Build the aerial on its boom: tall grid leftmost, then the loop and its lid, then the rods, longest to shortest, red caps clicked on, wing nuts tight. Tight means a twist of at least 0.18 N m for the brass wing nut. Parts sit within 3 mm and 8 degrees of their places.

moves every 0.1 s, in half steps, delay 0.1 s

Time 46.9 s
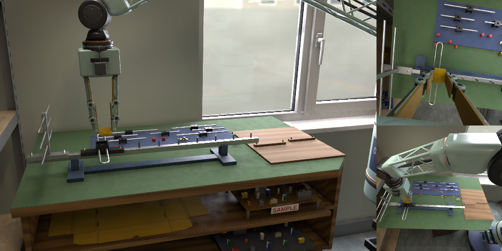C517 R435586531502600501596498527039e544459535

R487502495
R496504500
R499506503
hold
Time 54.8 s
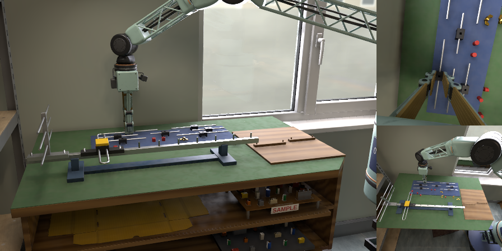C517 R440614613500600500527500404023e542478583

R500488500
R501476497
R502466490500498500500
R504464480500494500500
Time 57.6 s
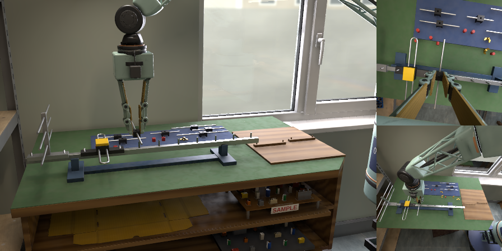C517 R459590538501600500596499527023e555438539

hold
hold
R504504494
R510512489502500499500
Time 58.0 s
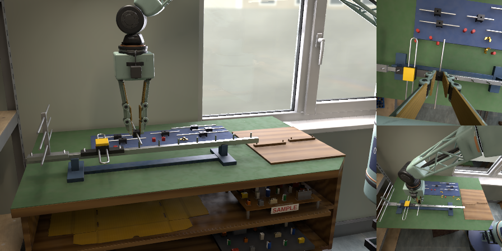C517 R459590538500600500596500526023e556438539

R513520485
R513524485
R508526490
R505526496
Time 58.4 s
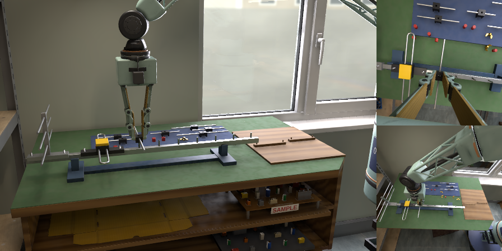C517 R462594535500600501596500526023e556438537

R500528500
R500528500
R500522500
R500514500
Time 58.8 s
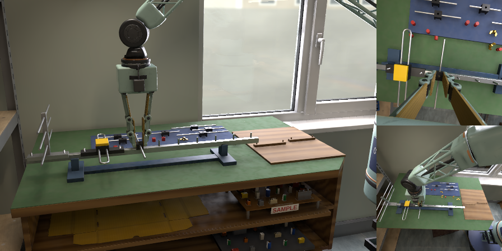C517 R462600535501600501596499526023e554441537

hold
hold
R500504500500500500517
hold
hold
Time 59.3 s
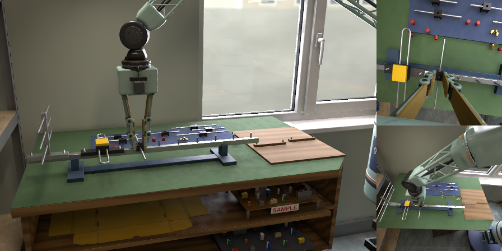C517 R462601535500600500596500526023e553442537

hold
hold
hold
R500494500
R500482500
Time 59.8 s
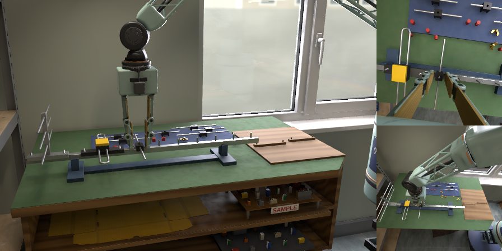C517 R462601535500600500596500526040e553442537

R504468505500502500500
R510456513500504500500
R522460529500514500500
R536476550500532500500
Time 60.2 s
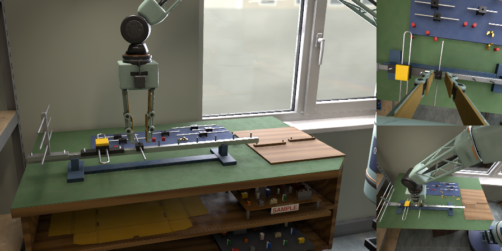C517 R463595536500600500597500525040e556438537

R550494570499546498500
R563510585499554498500
R572514595499558498500
R574516598499558498500
